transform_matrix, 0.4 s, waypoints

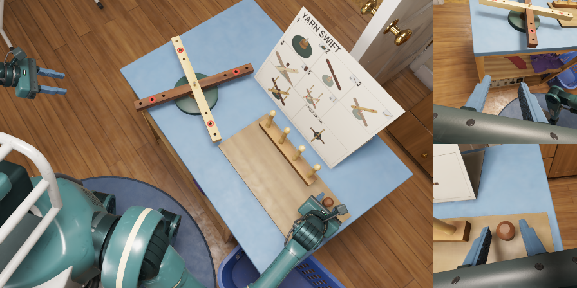R 329 -667 42, 64 -37 -68, -50 -87 0, 46. L 447 218 157, 37 -65 -67, -87 -49 -1, 45. Base. Camera 68 -382 1074, 32 9 -94, 27 -96 0
right matrix: 0.586 -0.500 0.638 0.329 -0.339 -0.866 -0.368 -0.667 0.736 0.000 -0.677 0.042; gripper: 0.046
left matrix: 0.323 -0.869 0.373 0.447 -0.583 -0.494 -0.645 0.218 0.745 -0.009 -0.667 0.157; gripper: 0.045
base: 0.000 0.000 0.000

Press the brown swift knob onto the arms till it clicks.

right matrix: 0.585 -0.500 0.638 0.336 -0.338 -0.866 -0.369 -0.670 0.737 0.000 -0.676 0.031
left matrix: 0.328 -0.865 0.380 0.447 -0.579 -0.502 -0.643 0.218 0.747 -0.009 -0.665 0.157
